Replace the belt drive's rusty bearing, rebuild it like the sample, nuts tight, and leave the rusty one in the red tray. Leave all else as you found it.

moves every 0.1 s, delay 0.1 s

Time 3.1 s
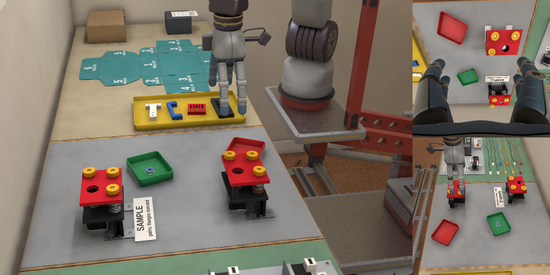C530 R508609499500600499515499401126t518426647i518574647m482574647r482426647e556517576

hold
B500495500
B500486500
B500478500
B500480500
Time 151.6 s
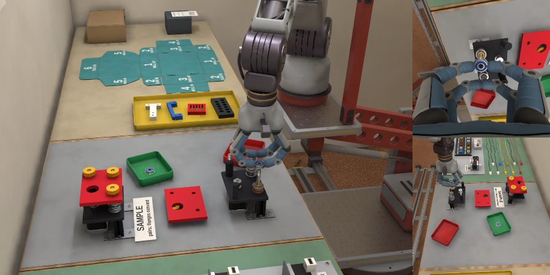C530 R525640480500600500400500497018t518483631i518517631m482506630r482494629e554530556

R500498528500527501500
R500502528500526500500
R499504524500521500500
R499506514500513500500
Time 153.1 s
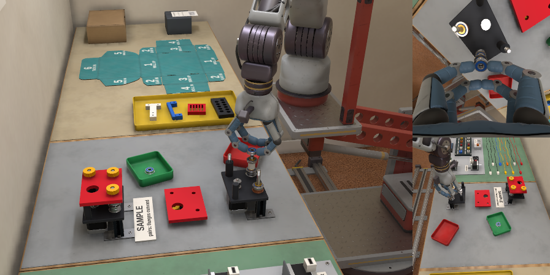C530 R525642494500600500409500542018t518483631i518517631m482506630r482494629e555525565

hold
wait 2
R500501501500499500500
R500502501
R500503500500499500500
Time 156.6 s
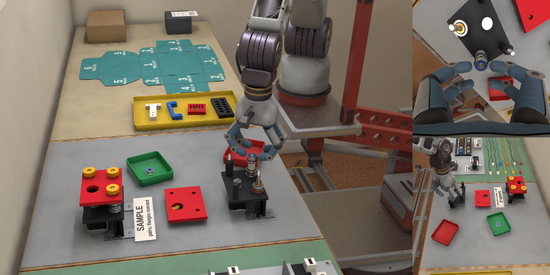C530 R525644494500600500409500540027t518478631i518521631m482521630r482478631e554525564

R495490495500461499500
R494494493500452499500
R493497491500450500500
R493498490500449500500
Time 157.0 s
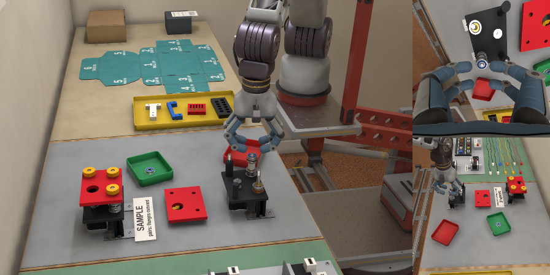C530 R523640492500600500400500494027t518478631i518521631m482521630r482478631e554525564

R494499489500449499500
R495499488500450499500
R496500487500450500500
R497500486499449500500
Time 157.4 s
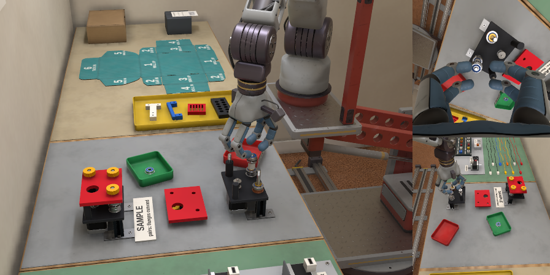C530 R521639488500600500430500428027t518478631i518521631m482521630r482478631e552527561

R499500485499449499500
R500500485500449499500
R501500485500450500500
R503500486500450500500
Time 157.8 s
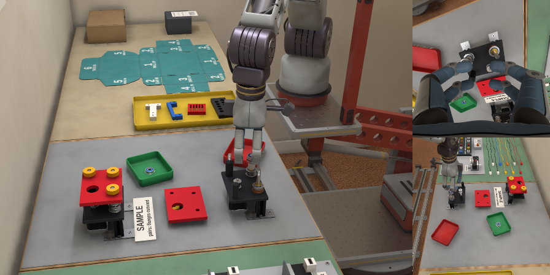C530 R520639482500600500498500400027t518478631i518521631m482521630r482478631e551530557

R504501486500449500500
R505501486500449499500
R506501487500450499500
R507502488500450500500
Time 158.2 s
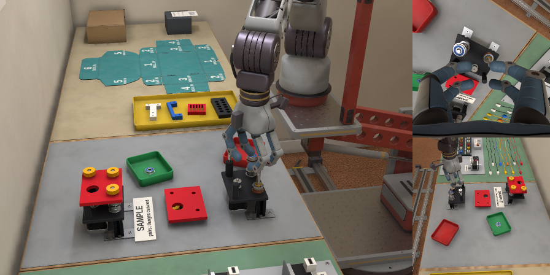C530 R521639476500600500566500425027t518478631i518521631m482521630r482478631e552533553

R509503489499449500500
R509505490500449499500
R508509492500453499500
R505516496500470500500
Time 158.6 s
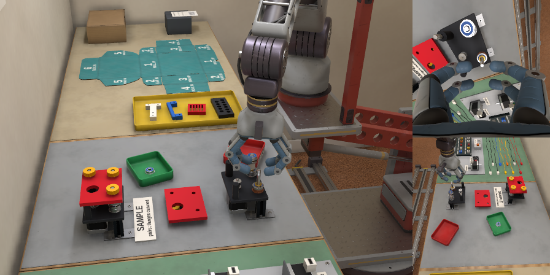C530 R525640471500600500599500489027t518478631i518521631m482521630r482478631e553535550

R502521499
R500523500
R500522500
R500516500
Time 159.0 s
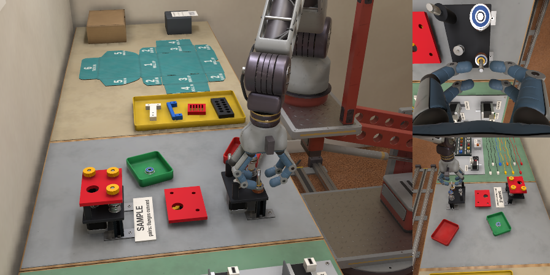C530 R526649470500600500599500516027t518478631i518521631m482521630r482478631e552538546

R500510500t500502500i500498500m500499501r500502500
R500504500t500505500i500495500m500496501r500505500
Ri500495500
R500500500t500504500i500495500m500495500r500505500
